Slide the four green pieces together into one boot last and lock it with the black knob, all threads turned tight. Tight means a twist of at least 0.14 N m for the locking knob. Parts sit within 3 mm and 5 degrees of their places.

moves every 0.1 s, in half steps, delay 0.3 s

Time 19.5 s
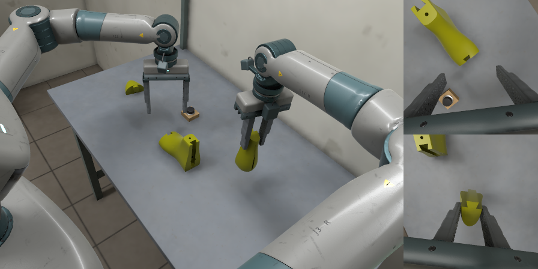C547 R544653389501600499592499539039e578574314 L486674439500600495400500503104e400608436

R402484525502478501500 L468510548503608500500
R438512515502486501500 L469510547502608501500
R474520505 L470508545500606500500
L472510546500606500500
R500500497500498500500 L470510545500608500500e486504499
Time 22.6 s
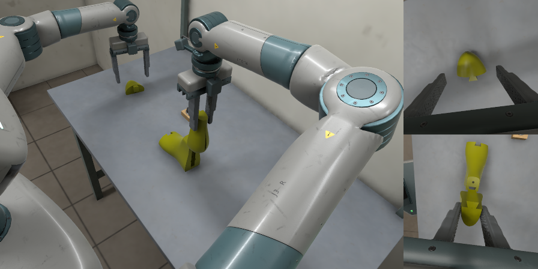C547 R515649397501600499581500559039e564571329 L450688496500600500589500545104e389616436

R498520499 L501550496
R500520497 L500536497
R501514496 L500518497
hold
hold
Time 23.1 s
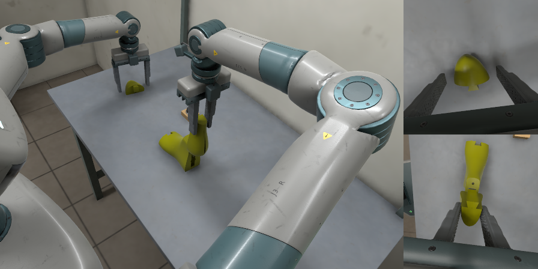C547 R515654397501600499581500559039e564574330 L450701495500600500589500545104e390622435

R500496497
L500498497500500500460
L500498497500500500460
L500496497500500500460
L501496496500500500460
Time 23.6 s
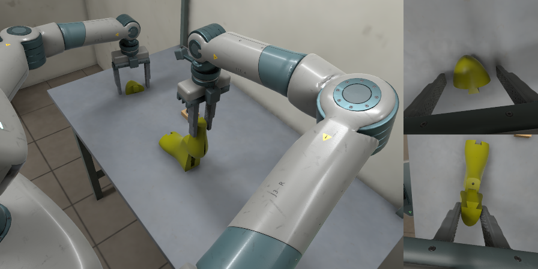C547 R515655397501600499581500559039e565575330 L450702495500600500589500545100e390623435

L501496496500500500490
L500496497500500500490
L500496497500500500490
hold
hold
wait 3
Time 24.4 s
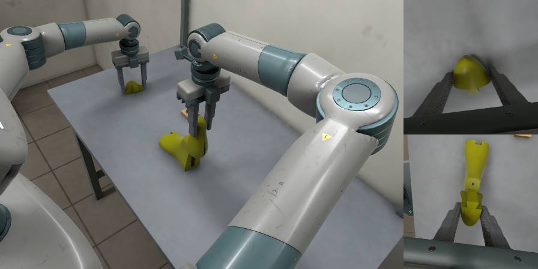C547 R515655397501600499581500559039e565575330 L450702495500600500589500545075e390623435

R501524496
R501552496
R501572496498500499500
R500568497
R500560497
R500552497
R500552497
R500554497e499534512
